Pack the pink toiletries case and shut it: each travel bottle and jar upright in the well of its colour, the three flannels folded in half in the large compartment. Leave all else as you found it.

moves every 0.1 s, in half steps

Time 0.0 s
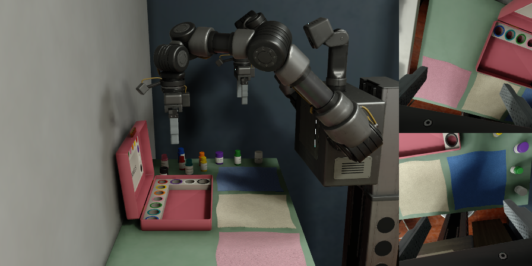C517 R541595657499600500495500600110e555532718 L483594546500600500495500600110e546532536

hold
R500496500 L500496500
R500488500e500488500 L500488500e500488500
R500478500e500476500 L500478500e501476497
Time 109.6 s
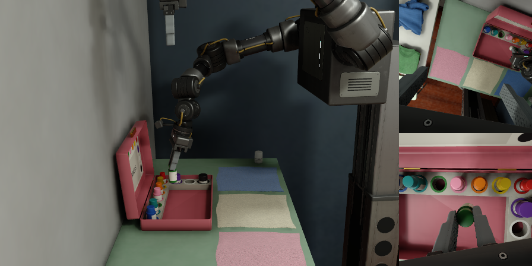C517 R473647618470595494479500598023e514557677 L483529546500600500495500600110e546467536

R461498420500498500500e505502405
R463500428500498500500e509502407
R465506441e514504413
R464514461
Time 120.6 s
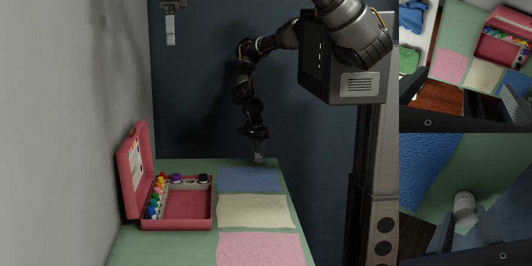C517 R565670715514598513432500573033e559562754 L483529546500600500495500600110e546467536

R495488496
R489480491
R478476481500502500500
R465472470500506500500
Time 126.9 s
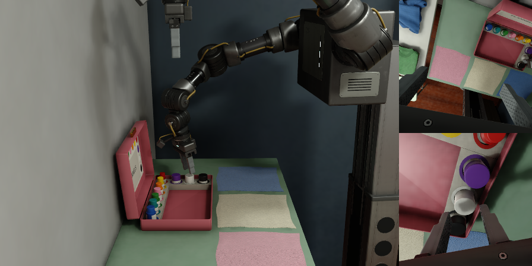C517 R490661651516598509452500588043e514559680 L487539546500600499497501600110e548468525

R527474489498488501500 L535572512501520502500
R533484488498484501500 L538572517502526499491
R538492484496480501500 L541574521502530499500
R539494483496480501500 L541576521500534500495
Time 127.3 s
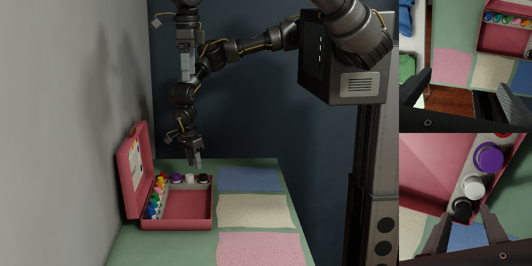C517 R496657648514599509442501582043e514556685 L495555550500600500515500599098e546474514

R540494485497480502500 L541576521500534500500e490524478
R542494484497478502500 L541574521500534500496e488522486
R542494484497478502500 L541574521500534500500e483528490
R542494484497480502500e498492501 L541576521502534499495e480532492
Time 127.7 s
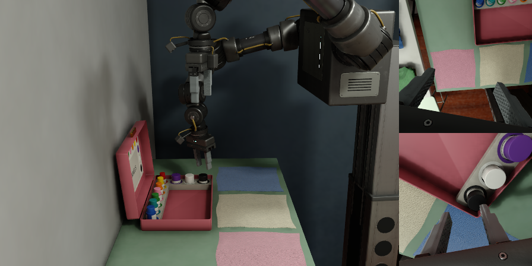C517 R505656644511599508430502572043e514556687 L503571554500600499539501592089e543480511

R539494483496480501500 L541576521502532499500
R541494482496478501500 L541576521500532500495
R541494482497480502500 L541574521500534500500
R542494484498480501500 L541574521500534500495
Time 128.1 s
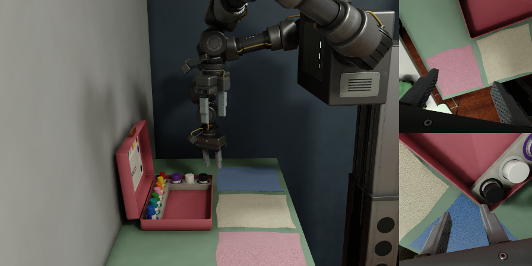C517 R513655641508599507420502560043e514555687 L512587558500600500560500580079e538487511

R542494484497478499500 L542576520500534500500
R541494482496478501500 L541576521500534500495e467542520
R541494482497480502500 L541576521502534499500
R541496482497480502500 L541574521502532499495e466568514
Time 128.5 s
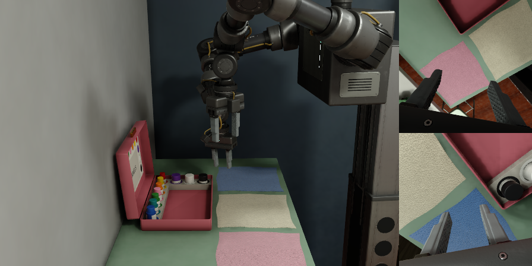C517 R522654637506600506412502547043e514555685 L520604563500600500579500562069e531497515

R542496484497478502500 L541576521500532500500e464576515
R541494482497478502500 L541576521500534500495
R541494482497480502500 L541576521500534500500
R542494484497480502500 L541576521501534502495
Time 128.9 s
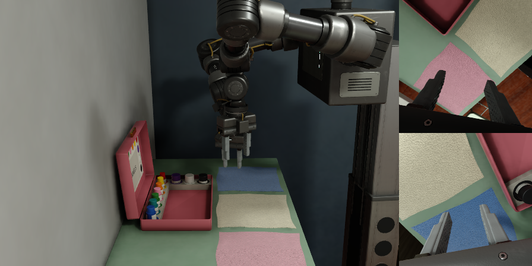C517 R531653633503600504405502532043e513556682 L529620567500600500591500541059e524513520

R540494485496480501500 L541574521501532502500e479586522
R540494485497480502500 L541574521500532500495e482592527
R541494482497478502500 L540574519500532500500
R541494482497478502500e499498467 L540574519500534500497
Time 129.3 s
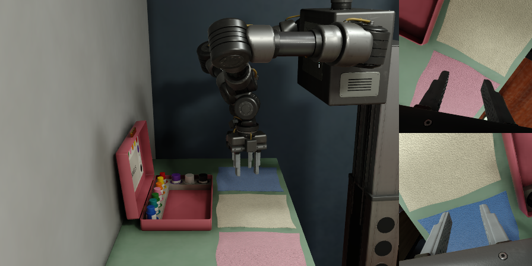C517 R540651630501600502401501517043e514557677 L537637572500600500599500517049e519531526

R538494484498482501500 L537566519500530500500
R532494486498484501500 L533556516500526500500e503580515
R522496490498488501500 L524542510500518500500e506566505
R515498494497492499500 L514528507501510502500e504540502
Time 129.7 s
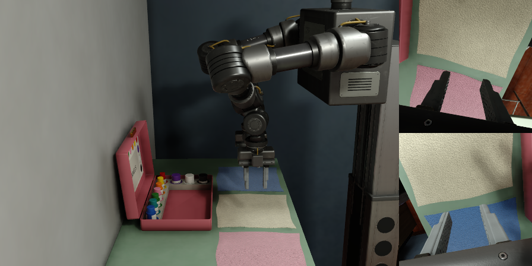C517 R546650627500600500400500505043e514557671 L544649575501600500600499498046e519546530

R508500497 L505512504501506502500
R502500499500500500500 L503502501500502500500
hold
hold
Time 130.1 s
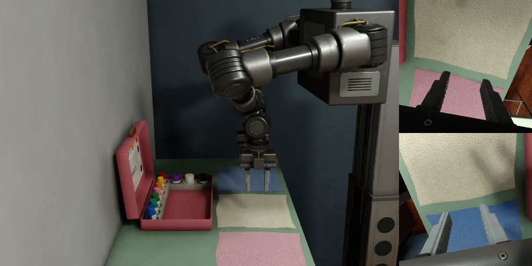C517 R547650627500600500400500504043e514557671 L545650576500600500600500496046e520548531

R500506500 L500506500
R500514500 L500514500
R501528502 L499528498
R501540502 L499540498
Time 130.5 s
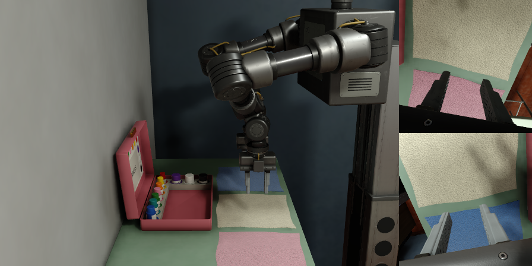C517 R547653627500600500400500504043e514559671 L545653575500600500600500496046e520551530

R501552502 L499552498e515558483
R501558502 L498558497e520566479
R501560502 L499560496
R501558502 L499558496
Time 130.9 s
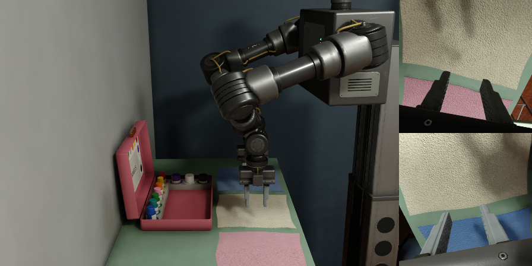C517 R547665627500600500400500504043e517569673 L545665575500600500600500496046e524563527

R502556503 L498554497
R502550503 L499548498e519544489
R501540502 L501540497e521542488
R500530500 L501532497e518534488
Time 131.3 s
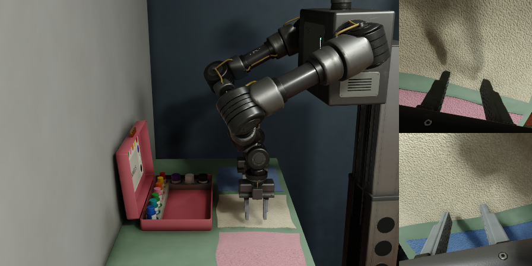C517 R547676628500600500400500504043e521576674 L544676574500600500600500496046e527572526

R502522499 L500522500e513524494
R500514500 L500516500
R500508500 L501508502
R500506500 L501504502
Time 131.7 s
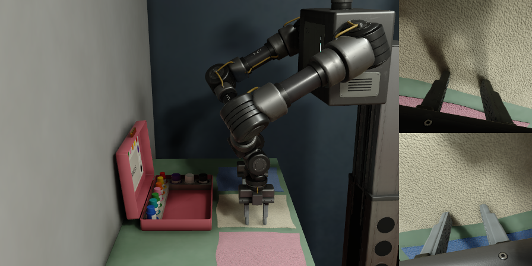C517 R547680627500600500400500504043e522579674 L544680574500600500600500496046e529576525

L500502500
L499502498500500500497
L500500500500500500508
hold
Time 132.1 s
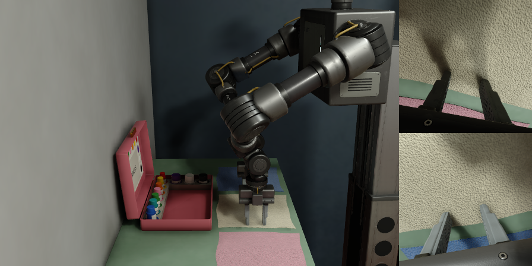C517 R547680627500600500400500504043e522579674 L544680574500600500600500496043e529576525

hold
hold
hold
hold
hold
L500502500
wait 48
R500502500500500500492 L500502500500500500492
hold
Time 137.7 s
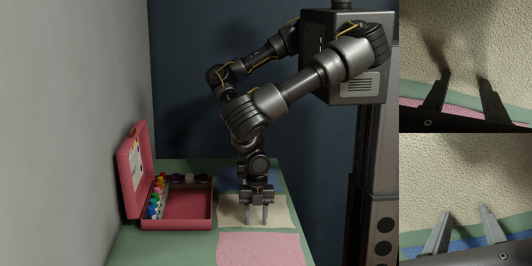C517 R547680627500600500400500504036e522579674 L544680574500600500600500496044e529576525

hold
R501502502500500500492 L500502500500500500492
hold
R500502500499500498492 L500502500500500500492
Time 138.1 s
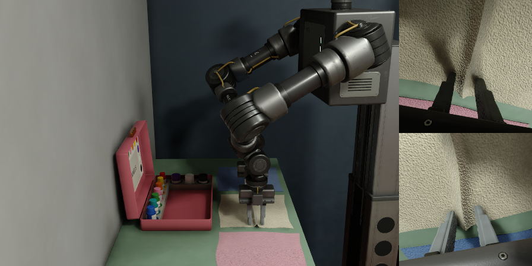C517 R547680627500600500400500504021e522579674 L544680574500600500600500496023e529576525

hold
R500502500500500500492 L500502500500500500492
hold
R500502500500500500495 L499502498500500500494
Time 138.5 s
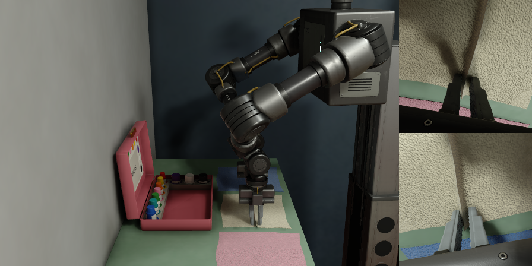C517 R547680627500600500400500504006e522579674 L544680574500600500600500496007e529576525

hold
R500504500500500500497 L500502500500500500497
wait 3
L500502500500500500497
hold
hold
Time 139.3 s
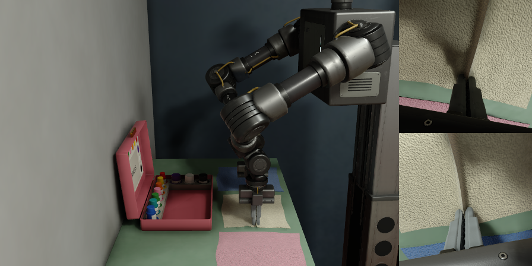C517 R547680627500600500400500504002e522579674 L544680574500600500600500496002e529576525

R500498500 L500496500
R500490500 L500488500
R498476501 L499474498
R500462500e487470495 L500462500
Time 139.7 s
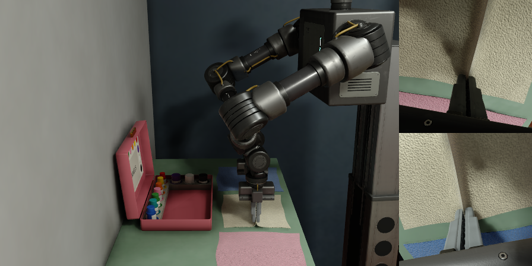C517 R547676627500600499400500504002e521578675 L544676574500600500600500496002e529574524

R501452502 L503454501
R500448500 L502448499
R498446501 L502446499
R500446500 L500446500
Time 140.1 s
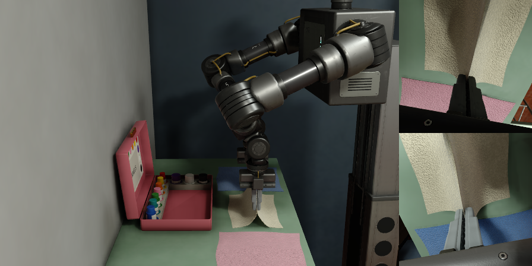C517 R547665627500600499400500504002e518570674 L545665574500600500600500496002e526567524

R500446500 L500446500e483456507
R498446501502500499500 L500446500
R494448502 L496450501
R487456502 L489456502
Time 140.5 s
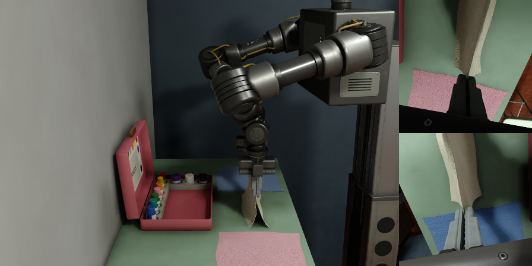C517 R546654628500600500400500504002e515561673 L544654574500600500600500496002e523558524

R475466502 L476466504
R463476506 L463476506
R451486509e494472526 L451486506
R442492508e495474528 L443492509
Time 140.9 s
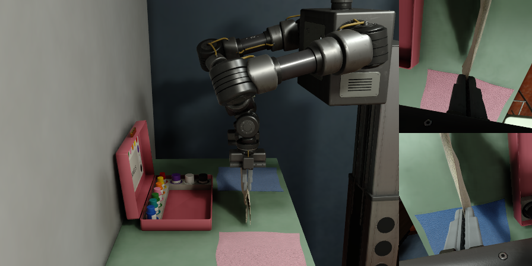C517 R538649629500600500400500504002e513555677 L535649576500600500600500496002e522552524

R441494509e497482528 L442494510
R443494509e498484526 L443494509
R448496509e497484521 L448494509
R454496507 L454494507
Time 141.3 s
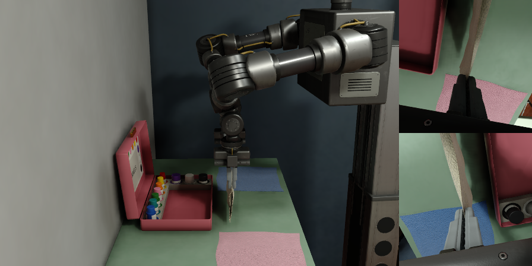C517 R526648631500600500400500504002e512551682 L524648577500600500600500496002e521549525

R467496505 L467496505
R481498503 L481498503
L491500501
hold
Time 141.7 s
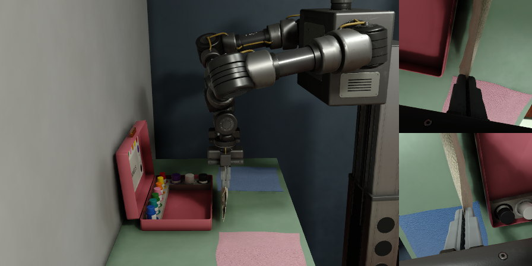C517 R522648631500600500400500504002e512550683 L520648578500600500600500496002e521549525

R500498500
L502500499
R500500500
hold
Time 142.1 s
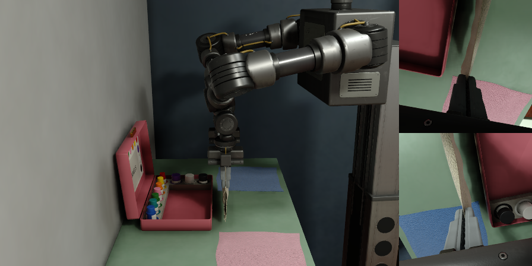C517 R522648631500600500400500504002e512550683 L520648578500600500600500496002e521549525

hold
hold
hold
hold
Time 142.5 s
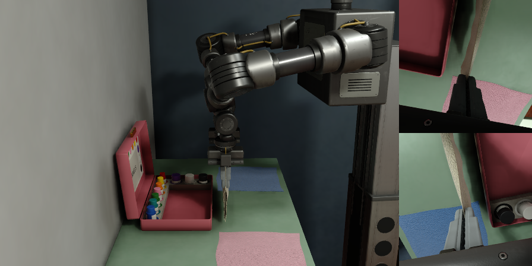C517 R522648631500600500400500504002e512550683 L520648578500600500600500496002e521549525

hold
hold
hold
hold
hold
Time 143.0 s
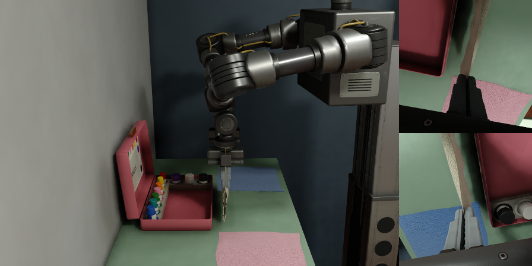C517 R522648631500600500400500504002e512550683 L520648578500600500600500496002e521549525

R494502499 L496502501
R488506501 L488506501
R477510501 L477510501
R466514504 L467514501
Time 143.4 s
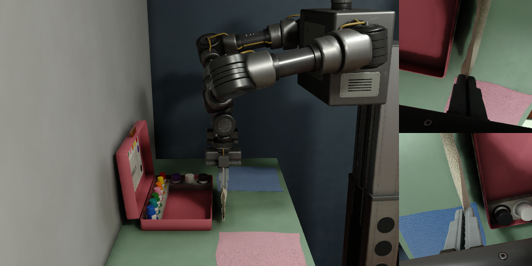C517 R520649631500600500400500504002e512550684 L517649578500600500600500496002e521549526

R458520502 L458520502e499506513
R453524503 L453524503e498506516
R453526503 L455524501
R459528504 L458526502
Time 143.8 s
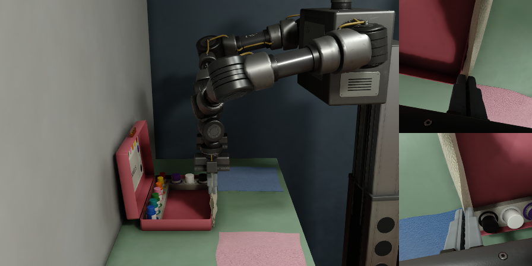C517 R510654632501600500400500504002e513553683 L508654578500600500600500496002e520551529

R465530502 L464530500
R470532501 L470534501
R471534500 L471536503
R471534500 L470534501
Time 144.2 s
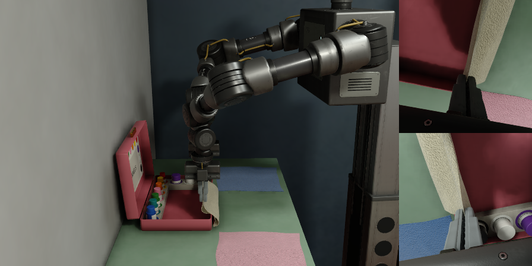C517 R503661632501600500400501504002e514557681 L501661579500600500600500496002e521556533

R471534503 L472532502
R472532502 L471530500
R472526502 L471528500
R470522501 L471524503
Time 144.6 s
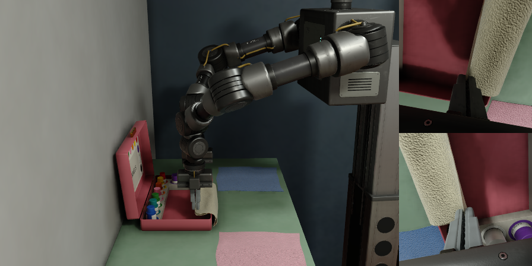C517 R497667632500600500400500504002e515561677 L495667579500600500600500496002e521561538

R470522501 L470522501
R470522501 L471520503
R472520502 L471518500
R474516501 L474518501
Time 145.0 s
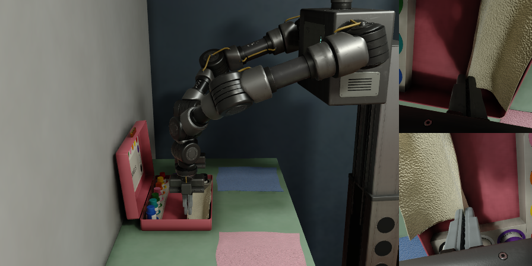C517 R490672632501600500400501504002e516565673 L488672579500600500600500496002e522564545

R474514501 L476516500
R477512501 L477512501
R479510502 L477510501
R479510502 L479510502
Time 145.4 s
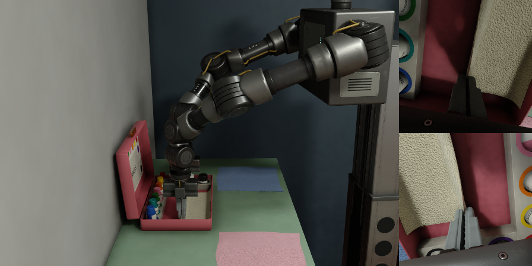C517 R485675633500600500400500504002e517567669 L483675579500600500600500496002e523568551

R479510502 L479510502
R481508501 L481508501
R481506501 L481506501
R481504501 L481506501
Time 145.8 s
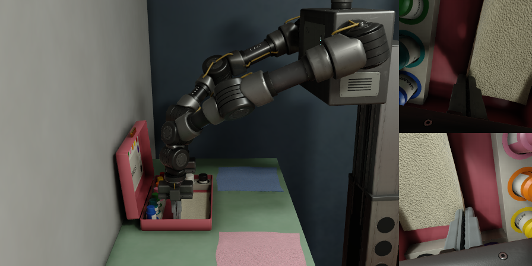C517 R481677633501600500400501504002e518569664 L479677580500600500600500496002e526571559

R482504502499500503500 L483504500
R484504501 L486502500
R490502500 L488502501
R493502500 L491502501
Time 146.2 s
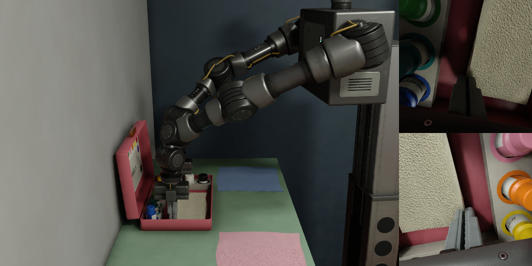C517 R478677633500600500400500504002e519571661 L476677580500600500600500496002e529575566

hold
hold
hold
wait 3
R498502501
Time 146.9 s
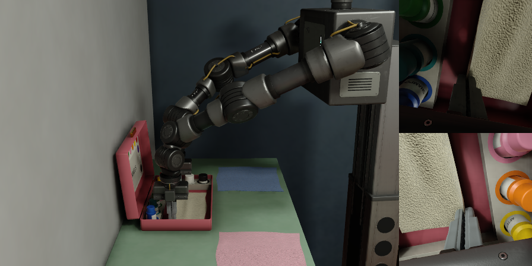C517 R478677633500600500400500504002e520571660 L476677580500600500600500496002e529576567

hold
hold
hold
R500500500500500500513 L500500500500500500514
hold
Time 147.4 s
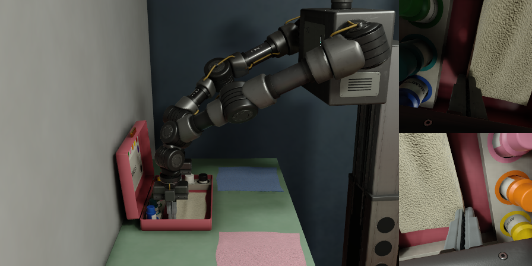C517 R478678633500600500400500504002e520571660 L476677580500600500600500496006e529576567

hold
hold
hold
hold
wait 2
